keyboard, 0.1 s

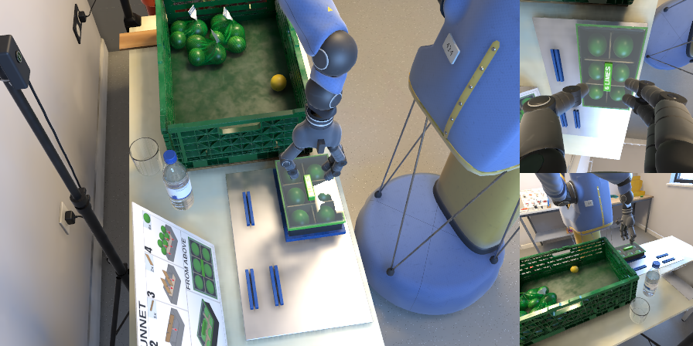R 90 1097 754, -6 100 -7, 99 7 13, 60, tips 0 -42 176, 15 40 178, -15 40 178. Camera 1250, -3 83 56, 100 3 0

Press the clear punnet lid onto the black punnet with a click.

> r14 k2 j2
